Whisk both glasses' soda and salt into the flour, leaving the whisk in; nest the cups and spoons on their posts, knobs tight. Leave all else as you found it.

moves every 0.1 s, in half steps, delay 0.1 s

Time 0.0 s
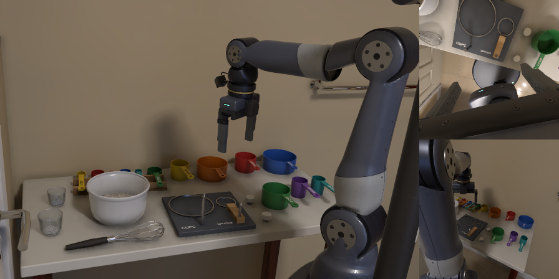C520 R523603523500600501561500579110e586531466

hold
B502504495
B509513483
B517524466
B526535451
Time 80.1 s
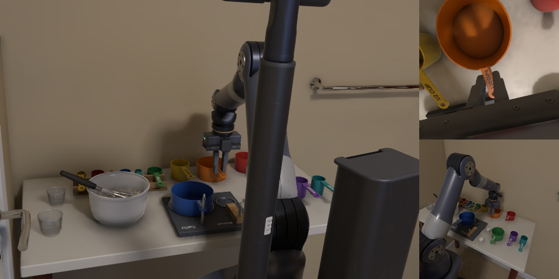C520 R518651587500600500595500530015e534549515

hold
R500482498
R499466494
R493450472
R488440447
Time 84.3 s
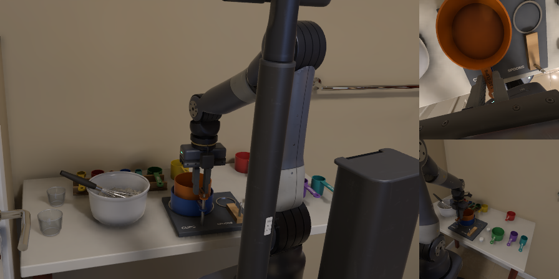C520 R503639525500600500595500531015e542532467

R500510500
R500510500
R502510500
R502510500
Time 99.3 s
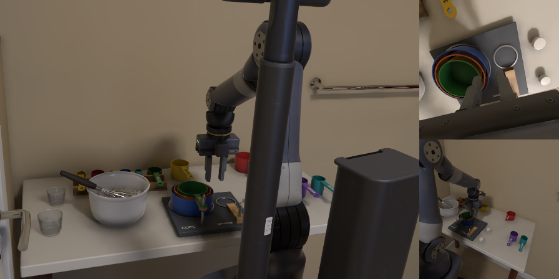C520 R516639552499600500596501529034e538534484

R565504623
R563502621
R563502621500500500500
R563504621
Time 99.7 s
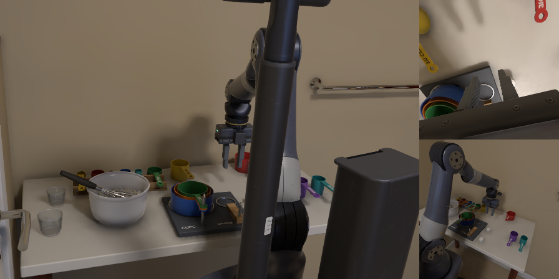C520 R530640579499600500596501529034e540541504

R563504621
R562502619
R552502598
R539502571
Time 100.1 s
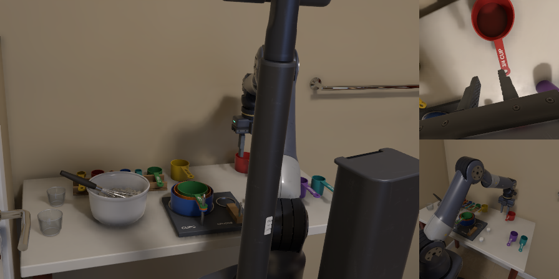C520 R543641603499600499596501529034e544554523

R521500537
hold
hold
R498498498500502498500
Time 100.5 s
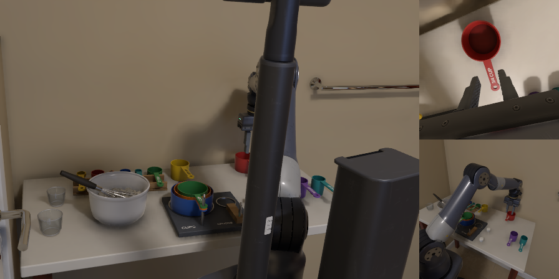C520 R546641608500600500596500529034e545557527

hold
R500498498500500500500
hold
hold
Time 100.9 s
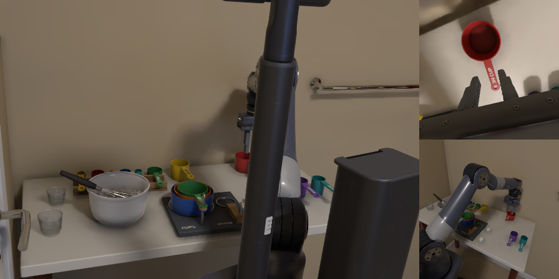C520 R546641608500600500596500528034e545557526

hold
hold
hold
R498498498
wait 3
R502516498500500500496
R504534499
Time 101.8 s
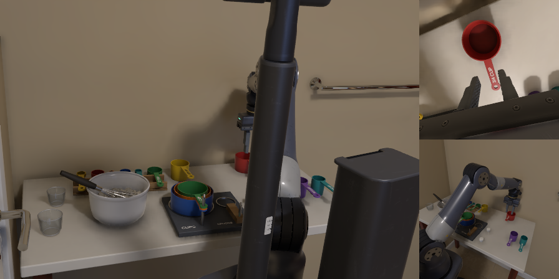C520 R546641608500600500596500528034e545558527

R504538499
R502532498
R500524498
R500520498
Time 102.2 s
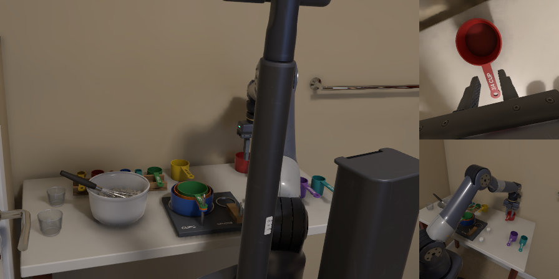C520 R546649608500600500596500528030e545560529

R500510498
hold
R500498498
R500500498500502500478
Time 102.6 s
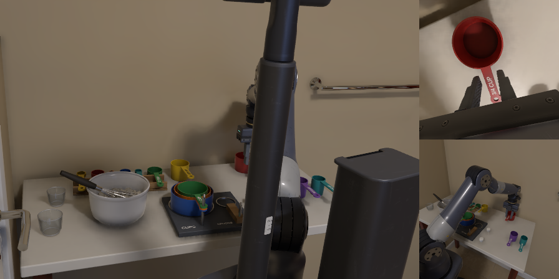C520 R546651608500600500596500528030e545560529

hold
R500498498
hold
hold
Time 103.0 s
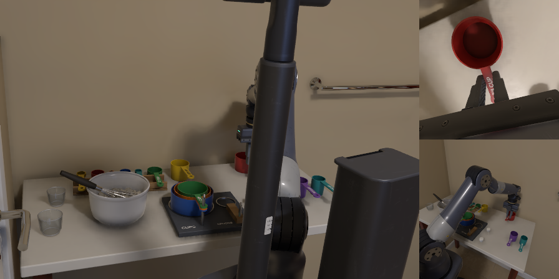C520 R546651608500600500596500527015e545560529

hold
R500482498
R499466494
R486458471
R469458443502498500500
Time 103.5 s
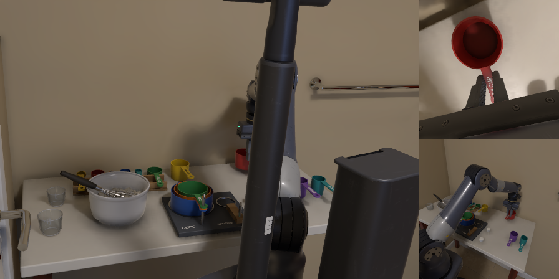C520 R545646606500600500596500527015e545557526

R456460418
R448468404
R445472397
R445474397
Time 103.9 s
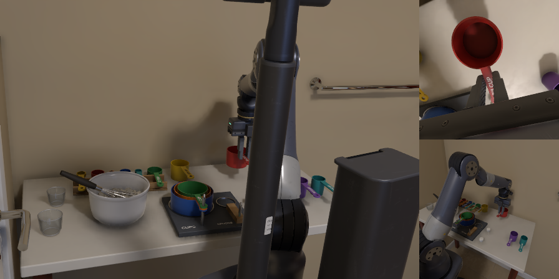C520 R534639586500600501596499528015e541544509

R444474395
R445474397498498500500
R445472397
R445474399
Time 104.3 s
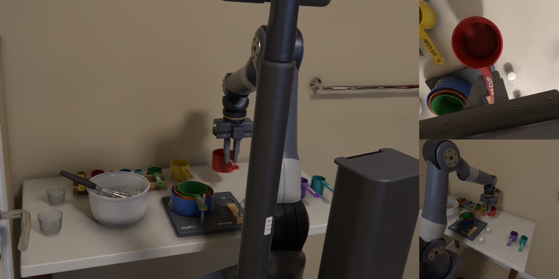C520 R522633564501600501596499529015e539536489

R445474397
R445476397
R445484397498498502500
R447492401
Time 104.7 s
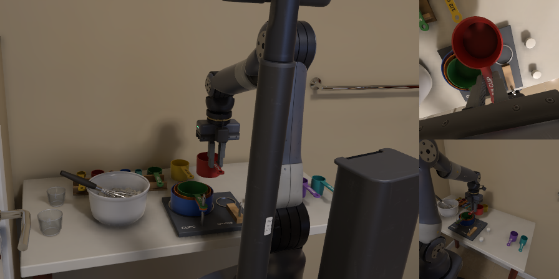C520 R510628542501600500596499529015e541532472

R456506418
R467520442
R482532470
R494534491
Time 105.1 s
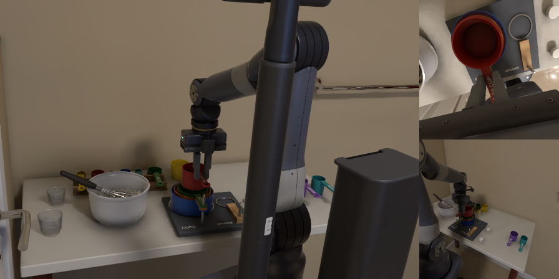C520 R503631528500600500595500530015e543531466

R500522500
hold
R500500500502500500500
hold
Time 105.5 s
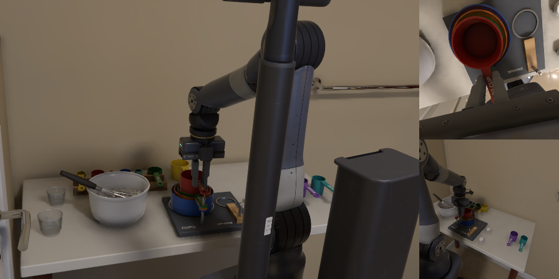C520 R502635528500600500595500530015e542532467

hold
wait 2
R502500502
hold
R502500502
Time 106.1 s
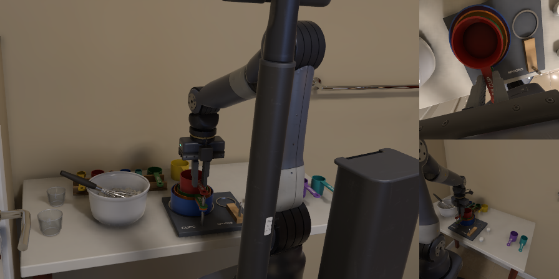C520 R502635528500600500595500530015e542532467

hold
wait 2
R502502500
R500506498500498500500
R500508498
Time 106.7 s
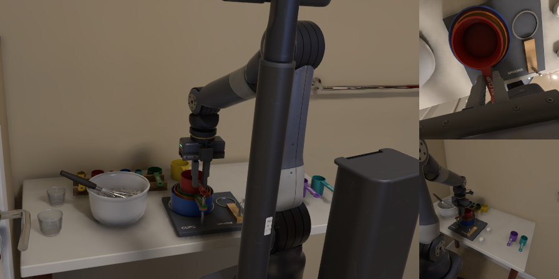C520 R502636528500600500595500530015e541532468

R500508500
R502508500
R502506500
R502504500
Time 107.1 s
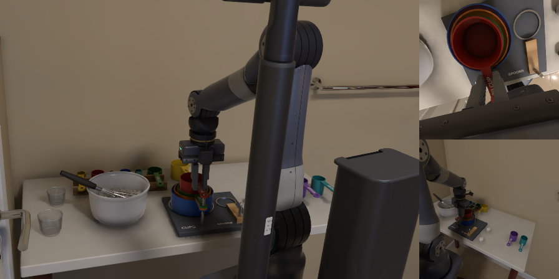C520 R502638528500600500595500531015e541532469

R500504500
R500506500
R500500500
hold
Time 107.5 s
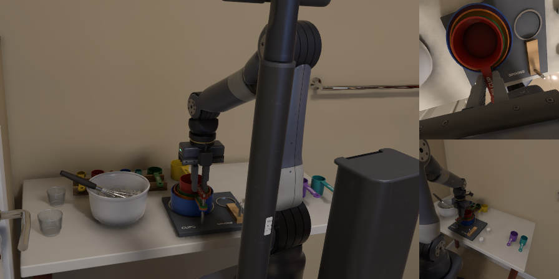C520 R502639528500600500595500531015e540532469

hold
R502498500
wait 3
R500498500498500500500
hold
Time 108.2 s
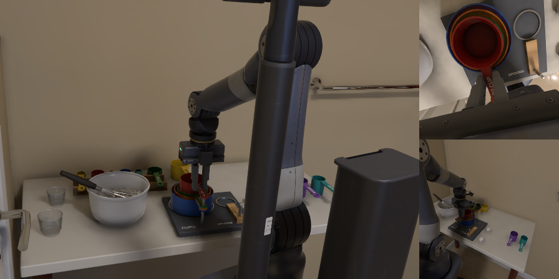C520 R502638528500600499595500531015e541532469

R500500500
R502502500
R502504498
R500506498
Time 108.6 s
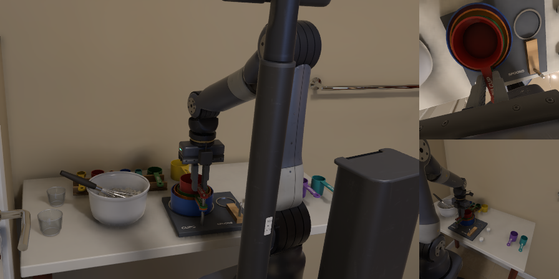C520 R502638528500600499595500531015e540532469

R500508500
R502510500
R502512500
R500510500
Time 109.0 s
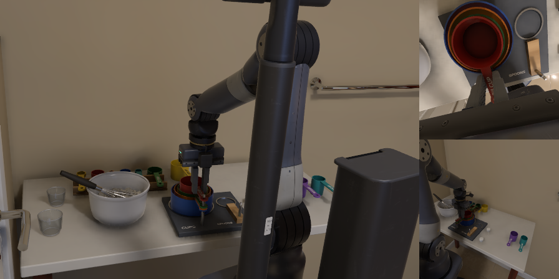C520 R502640528500600499595500531015e540532470

R500510500
R502510500
R502510500
R500506500
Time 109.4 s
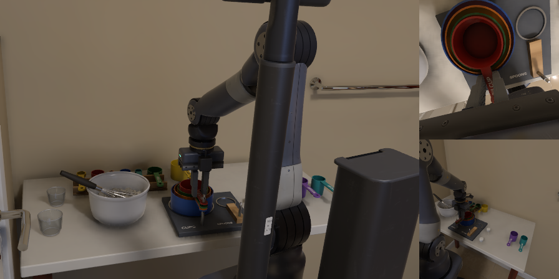C520 R502643528500600499595500531015e539532472

hold
hold
R502500500500500500510
R502500500500500500509
hold
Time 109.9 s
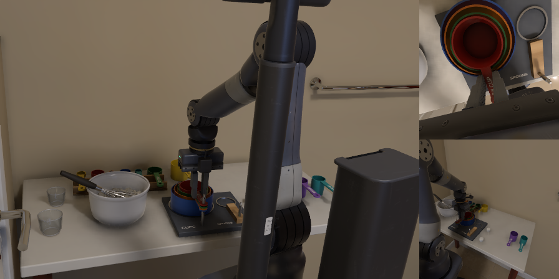C520 R502644528500600499595500531022e538532472

hold
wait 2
R500488500
R499478504500500500510
R495474534
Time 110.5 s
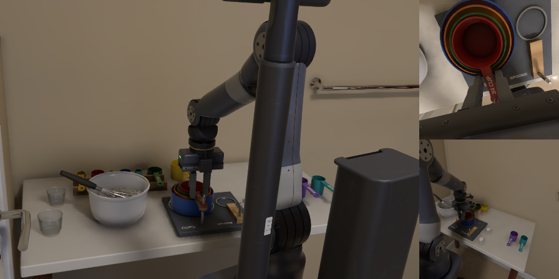C520 R502643528500600499595500531024e539532472

R488478569500498500500
R482490598500496500500
R477500614500494500500
R477506624502494500500
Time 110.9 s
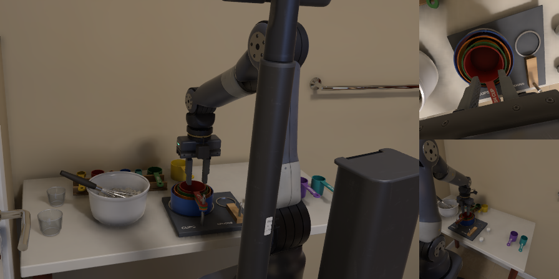C520 R499638544500600499595500533034e533535485

R477506624502496500500
R477506622502496500500
R478506618502496500500
R483504594502496500500
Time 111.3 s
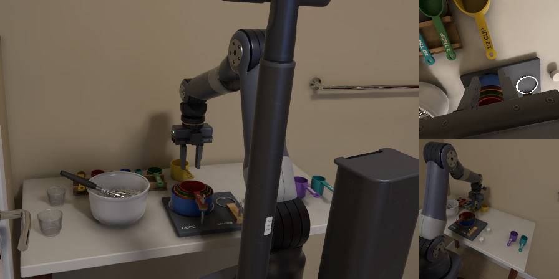C520 R494640571500600499593500536034e525544505

R488502571
R493500535502498500500
R498500510
hold
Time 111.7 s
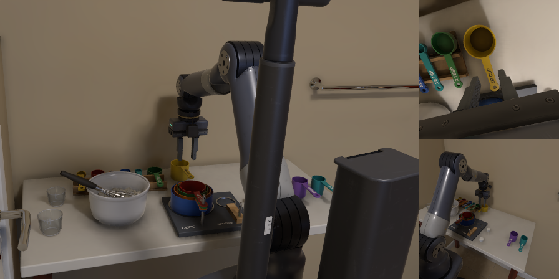C520 R492641584501600500593500538034e523549512

hold
hold
hold
R503498496
hold
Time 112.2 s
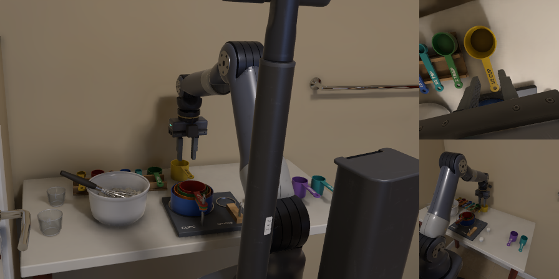C520 R492641584500600500593500538034e523549512

hold
R500498498
hold
R500502498500500500496
R500516498
R500532498
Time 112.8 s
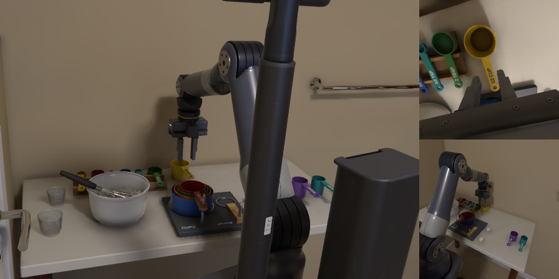C520 R492642583500600500593500538030e523549512

R502536498
R502530498
R500524498500502502500
R500520498
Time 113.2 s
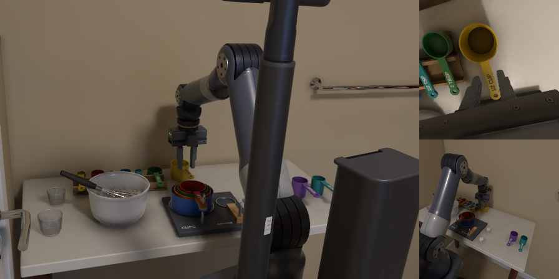C520 R491649583500600500593500537030e522551514

R502510498500500500500
R502502498
hold
R500498498500500500478
hold
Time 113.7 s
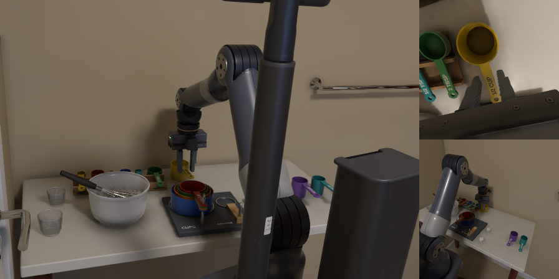C520 R492651583500600500593500537030e522551515

hold
hold
hold
hold
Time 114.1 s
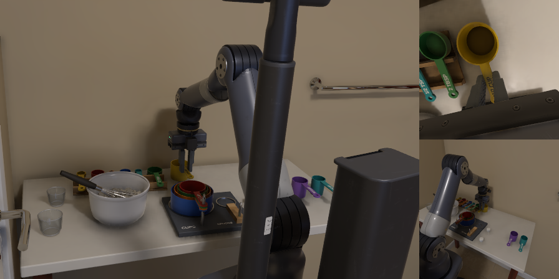C520 R492651583500600500593500537015e522551515

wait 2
R502484498
R503466495
R507448467
R514442433500502500500
R519440406500504500500
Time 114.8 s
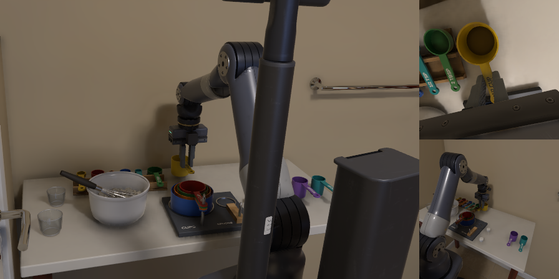C520 R492645580500600500593500537015e523548511

R524442391500504500500
R526444383500504500500
R524450380500504500500
R525462378498506500500
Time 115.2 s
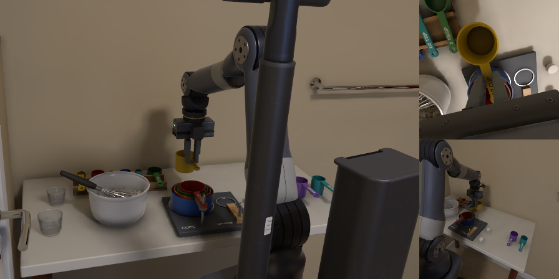C520 R497631555500600501594500534015e534534483

R525480378
R523500395498504500500
R518520422
R508538459
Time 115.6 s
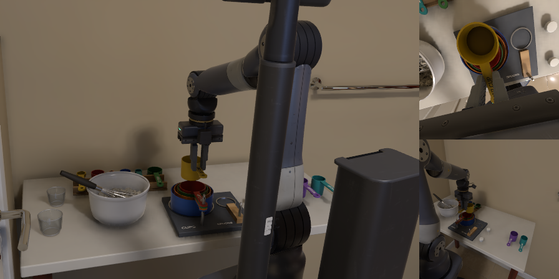C520 R502628531500600501595500531015e543531465

R503546486
R500532498
hold
hold
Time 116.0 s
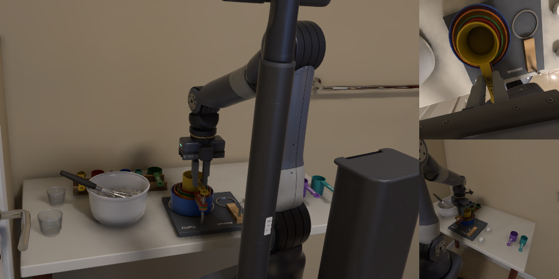C520 R502635528500600500595500531015e542532467

hold
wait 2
R501500504
hold
hold
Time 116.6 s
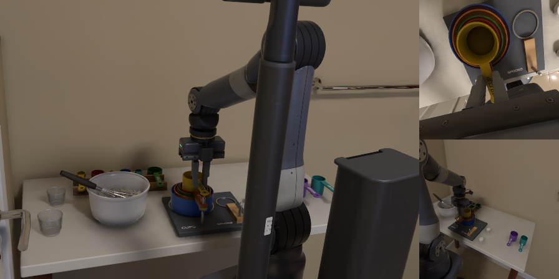C520 R502635528500600500595500531015e542532468

hold
R500500500
R500504500
R500508500
R500510498
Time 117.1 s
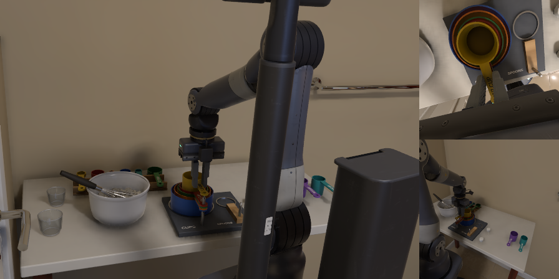C520 R502636528500600500595500531015e541532468

R500508498
R502506500500498500500
R502504500
R500504500
